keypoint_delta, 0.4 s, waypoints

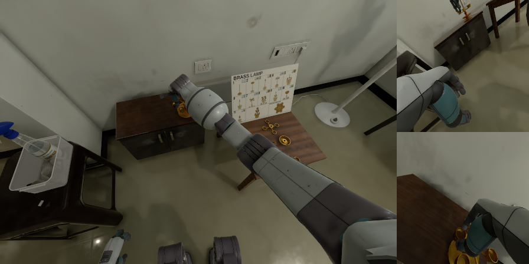R -140 696 651, -2 100 1, -32 -2 95, 14, tips 22 33 153, 23 80 155, 9 56 78. L -339 878 -88, 0 100 -1, 12 -1 -99, 45, tips 21 -25 153, 30 -91 154, 6 -91 154. Base. Head -7 58. Camera 1214, 0 85 53, 100 0 0

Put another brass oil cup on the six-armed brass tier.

R500507500495500514505500487t501511497i502489497m500500500 L500500500501500496499500504t500500500 B500500500 E501500
